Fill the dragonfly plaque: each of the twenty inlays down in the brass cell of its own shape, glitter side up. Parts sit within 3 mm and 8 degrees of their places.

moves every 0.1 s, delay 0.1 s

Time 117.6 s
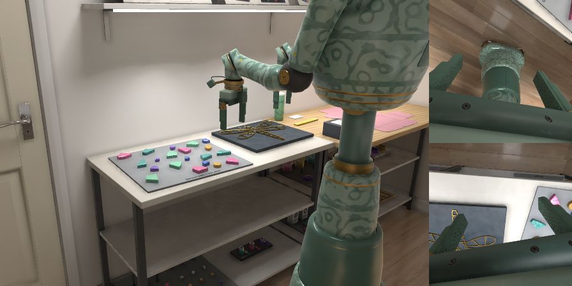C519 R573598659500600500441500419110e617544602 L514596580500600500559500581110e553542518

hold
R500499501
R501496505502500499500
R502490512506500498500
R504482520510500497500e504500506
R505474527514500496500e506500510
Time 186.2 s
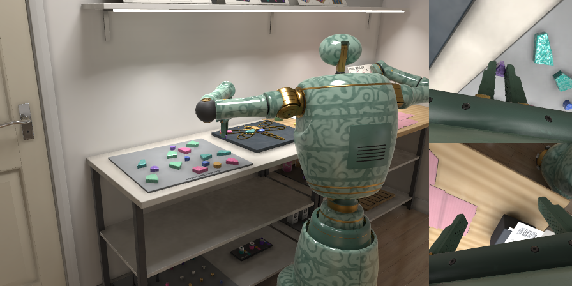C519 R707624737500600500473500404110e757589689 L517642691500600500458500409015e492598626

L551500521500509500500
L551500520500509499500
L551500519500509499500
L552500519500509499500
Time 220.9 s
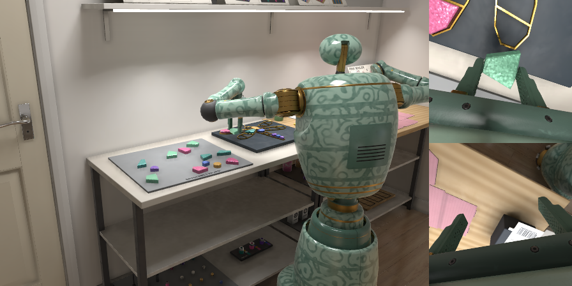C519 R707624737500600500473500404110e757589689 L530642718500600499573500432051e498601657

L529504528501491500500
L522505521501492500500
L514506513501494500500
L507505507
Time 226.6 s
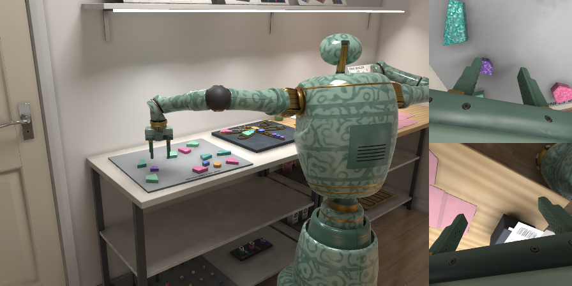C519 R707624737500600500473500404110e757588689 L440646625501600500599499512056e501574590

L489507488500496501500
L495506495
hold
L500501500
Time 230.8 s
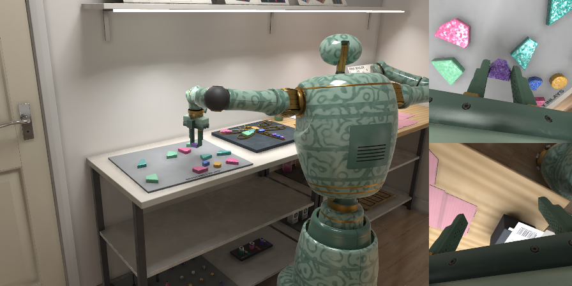C519 R707624737500600500473500404110e757589689 L483642663500600500574500432033e499575593

L541500536500524499500
L541500536501524500500
L541500536501524500500
L540500535500523499500
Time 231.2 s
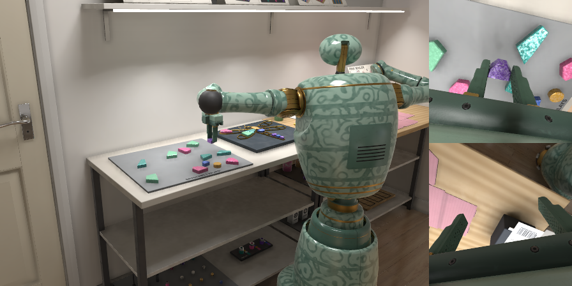C519 R707624737500600500473500404110e757589689 L501642678499600500545500411033e494582606

L540500535500523499500
L540500536500524500500
L540500536501524500500e498521551
L541500536501523499500
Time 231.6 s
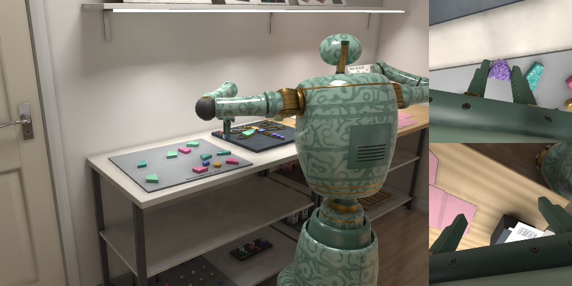C519 R707624737500600500473500404110e757589689 L519642694500600500511500401033e491593627

L541499536500523499500
L540500535500524500500
L540500536501524500500
L541500535501523500500
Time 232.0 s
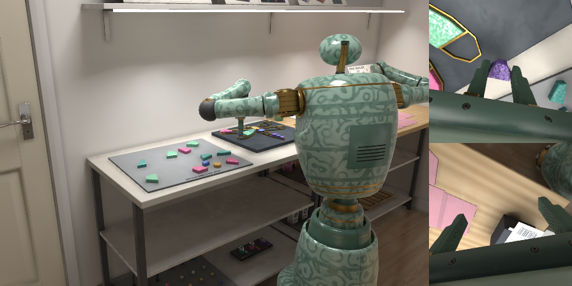C519 R707624737500600500473500404110e757589689 L536642709500600499475499403033e496599650

L541499535501523500500
L540499536501524499500
L540501536500524499500
L539502535500523500500
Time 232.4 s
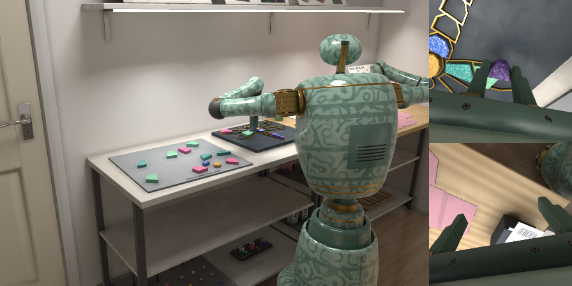C519 R707624737500600500473500404110e757589689 L554642724500600499442499418033e507603672

L535503531501521500500
L530504526501518499500
L520506518501513499500e522513516
L512506511501508500500
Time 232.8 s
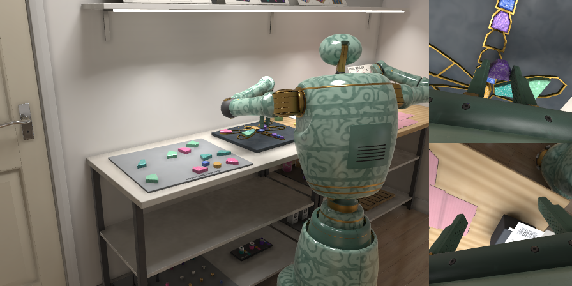C519 R707624737500600500474500404110e757589689 L567644736500600499423499437033e520607684

L505505504501504500500
L501503501
hold
hold
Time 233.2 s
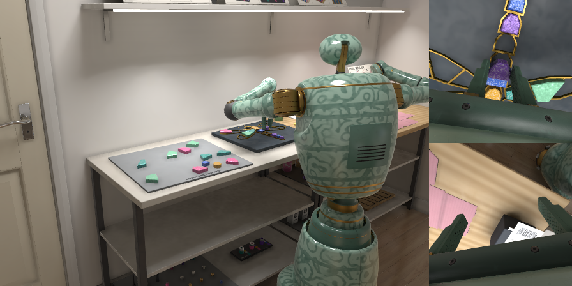C519 R707624737500600500473500404110e757589689 L569646737500600500420500440033e522609684

hold
hold
hold
L499500499
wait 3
L501504498
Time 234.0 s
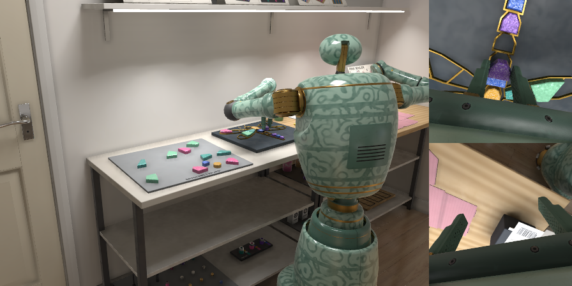C519 R707624737500600500473500404110e757589689 L569646737500600500420500439033e522609684

L501509498
L500511498
L500509499
L500507500
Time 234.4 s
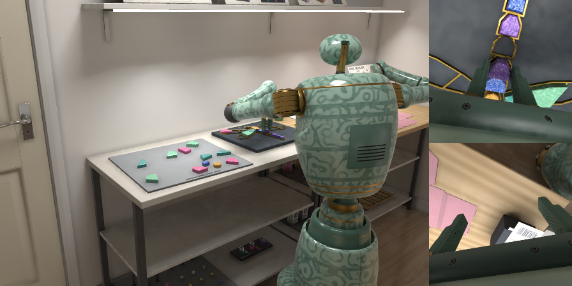C519 R707624737500600500473500404110e757589689 L569650736500600500421500439033e522612683

L500505500
hold
hold
hold
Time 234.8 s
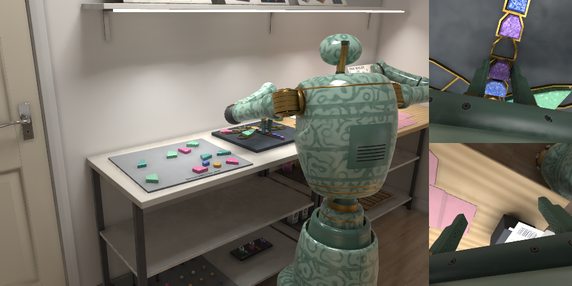C519 R707624737500600500473500404110e757589689 L569652737500600500420500439033e522613683

L500500499500500500517
hold
hold
hold
L500495500
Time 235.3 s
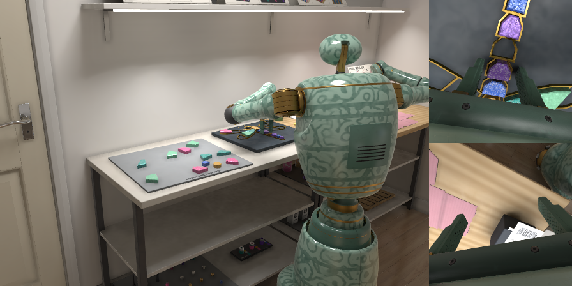C519 R707624737500600500473500404110e757589689 L569652736500600500420500439050e522613683

L500488500
L499485498500498500500
L496487496500495500500
L490490492500489500500
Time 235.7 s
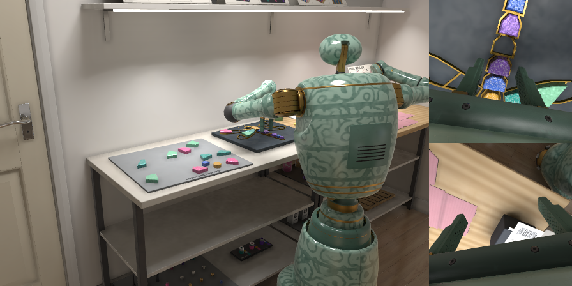C519 R707624737500600500473500404110e757589689 L568648736500600500421500438050e521610683

L483493487500483500500
L477496483500477500500
L472497479500472500500e476493476
L469498477500469500500
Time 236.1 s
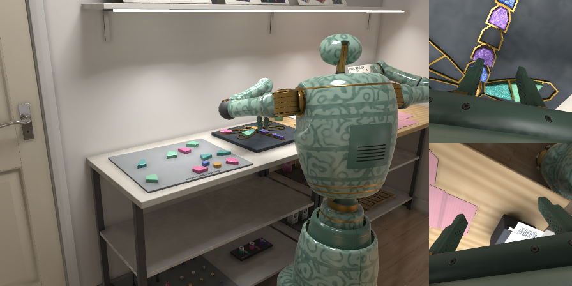C519 R707624737500600500473500404110e757589689 L560645730500600500443500418050e511605675

L468499476499466500500
L468500476499465500500
L468500476499465500500
L468499476500464500500
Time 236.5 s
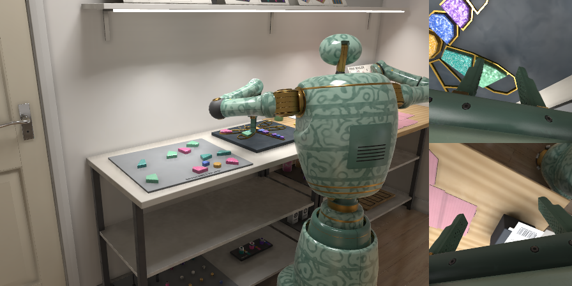C519 R707624737500600500473500404110e757589689 L548645722500600500483500401050e503602665

L468499476500464500500
L468500476499465500500
L468500477499465500500
L469499477499465500500
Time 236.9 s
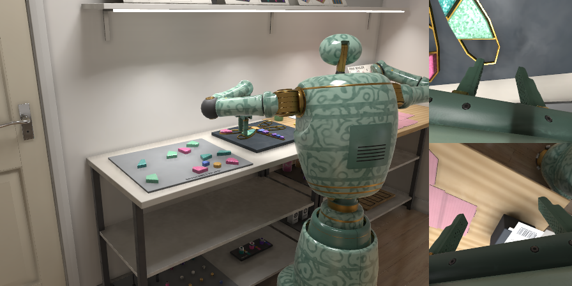C519 R707624737500600500473500404110e757589689 L532645710500600500543500410050e494596646

L468499476500464500500
L468499476500465501500
L468500476499465501500
L468500477499464500500
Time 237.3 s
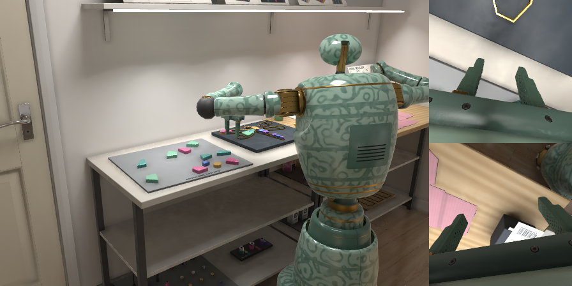C519 R707624737500600500473500404110e757589689 L518644700500600500583500444050e491592631

L468500477500465500500
L468499476500465500500
L469499476500465500500
L469499476500464500500
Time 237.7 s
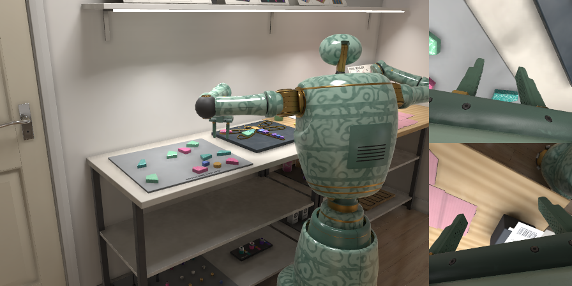C519 R707624737500600500473500404110e757589689 L504645691500600500600500494050e491588617

L468500476500464500500
L468500476500465500500
L468499476499465500500
L468499477499465501500
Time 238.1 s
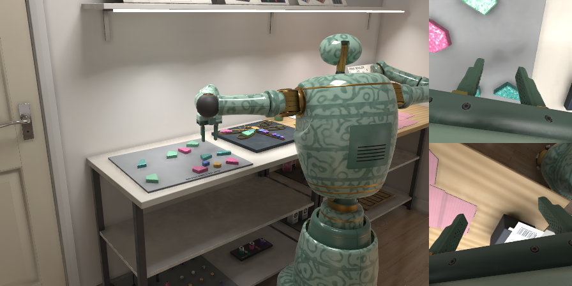C519 R707624737500600500473500404110e757589689 L490645680501600500588499547050e493584607

L468499477500465501500
L469500477500465500500
L469499476500465500500
L468499476500465501500e504498489
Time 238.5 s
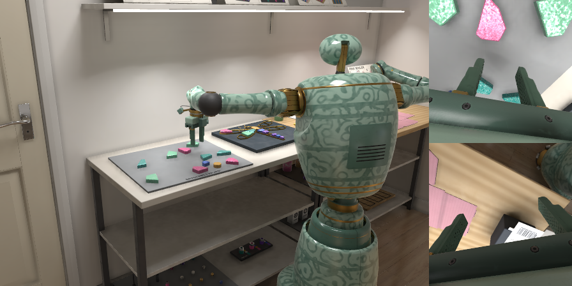C519 R707624737500600500473500404110e757589689 L476645671501600500552500585050e495581600

L468499477500465501500
L468500477500464500500
L468500476500464500500
L468499477500465501500
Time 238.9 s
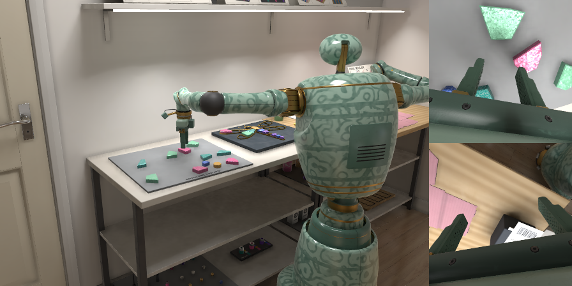C519 R707624737500600500473500404110e757588689 L462645661501600500501500600050e497580597

L468499476500465501500
L469499476500465501500
L469500477500465500500
L468500477500465500500
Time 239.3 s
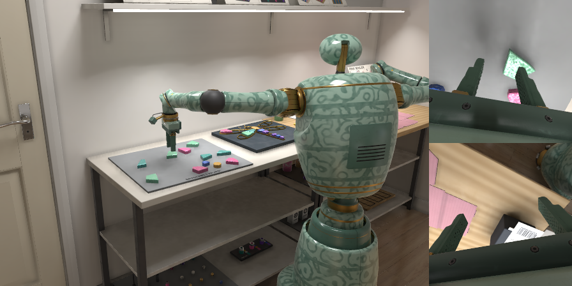C519 R707624737500600500473500404110e757588689 L450645652500600500456500590050e497579597

L468500477499465501500
L468500476499465501500
L468501477500465501500
L471503478500467501500
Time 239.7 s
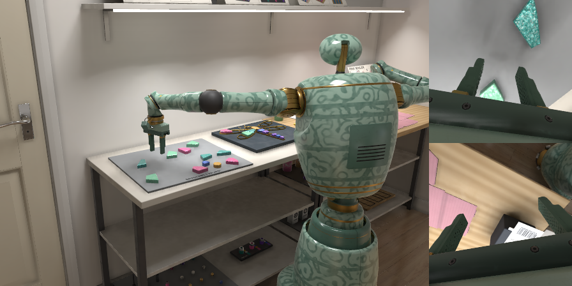C519 R707624737500600500473500404110e757588689 L434645641501600500413501549050e494581603

L474505481500470501500
L480506486500476501500
L487507491499484500500
L493506495499491500500
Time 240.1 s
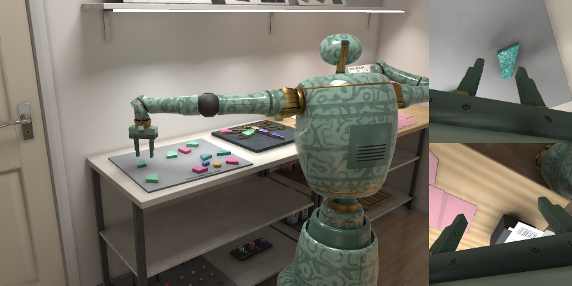C519 R707624737500600500473500404110e757588689 L424647633500600500400500509050e492586611

L497504498
L499502499
hold
hold
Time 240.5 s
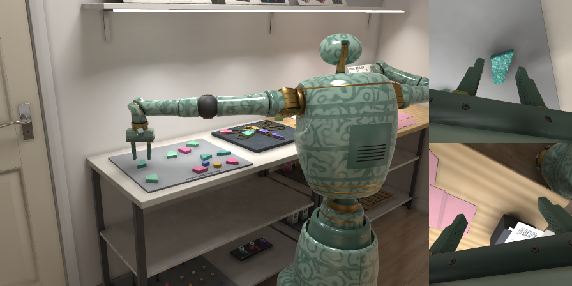C519 R707624737500600500473500404110e757588689 L423649633501600500400501504050e492587613

hold
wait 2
L501508500
L501515500
L500515500
